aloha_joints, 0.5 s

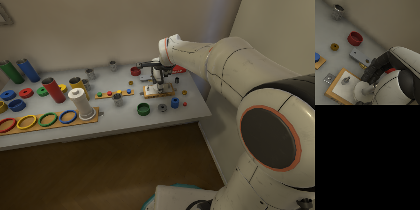R joints -21 4 109 -15 35 0, 611 218 49, 0 0 -100, 96 27 0, 49, tips 21 28 176, 34 97 178, 9 99 178, -14 61 80, -31 59 72. Torso joints 291. Base. Camera 19 165 556, 66 7 -74, 10 -100 0
[-0.360, 0.069, 1.896, -0.259, 0.619, -0.008, 0.36, 0.021, 0.028, 0.176, 0.034, 0.097, 0.178, 0.009, 0.099, 0.178, -0.014, 0.061, 0.080, -0.031, 0.059, 0.072, 0.291, 0.000, 0.000, 0.000]

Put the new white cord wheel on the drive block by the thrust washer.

[-0.359, 0.059, 1.885, -0.262, 0.643, -0.019, 0.47, 0.021, 0.019, 0.177, 0.034, 0.110, 0.178, 0.009, 0.110, 0.178, -0.014, 0.058, 0.084, -0.030, 0.057, 0.075, 0.291, 0.000, 0.000, 0.000]
